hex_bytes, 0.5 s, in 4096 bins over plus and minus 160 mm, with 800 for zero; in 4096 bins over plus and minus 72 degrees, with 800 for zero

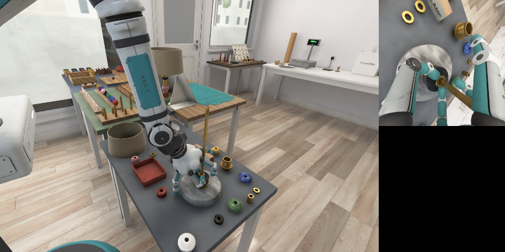R 64 454 479, 55 81 20, 55 -18 -81, 35, tips 0 -20 131, 89 -29 145, 22 30 143, -11 16 131, -108 -35 132. Base. Camera 528, 2 48 88, 100 -4 0

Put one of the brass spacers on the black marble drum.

82C8126EB800800800C7D8007EA80E8407F17E57EE7DB7CA7F18097FC800800800800800800
